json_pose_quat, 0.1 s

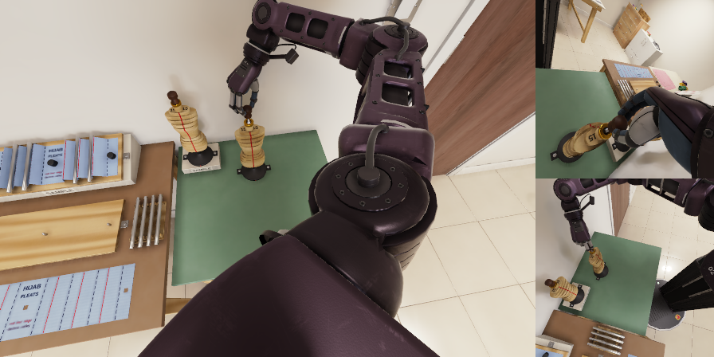R 429 -357 318, -1 0 -100, 10 99 0, 21, tips 13 23 104, 20 57 105, 6 56 104, -9 35 47, -18 35 42. Base. Head -49 61. Camera 94 -54 730, 32 -37 -87, -76 -65 0
{"arm": {"position": [0.429, -0.357, 0.318], "rotation": [0.003, -0.052, -0.999, -0.001], "gripper": 0.021, "thumb": [0.013, 0.023, 0.104], "index": [0.020, 0.057, 0.105], "middle": [0.006, 0.056, 0.104], "ring": [-0.009, 0.035, 0.047], "little": [-0.018, 0.035, 0.042]}, "base": [0.000, 0.000, 0.000], "head": [-0.858, 1.058]}

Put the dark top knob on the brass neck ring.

{"arm": {"position": [0.429, -0.357, 0.316], "gripper": 0.006, "thumb": [0.014, 0.035, 0.101], "index": [0.019, 0.050, 0.103], "middle": [0.005, 0.051, 0.103], "ring": [-0.009, 0.035, 0.048]}, "head": [-0.857, 1.058]}
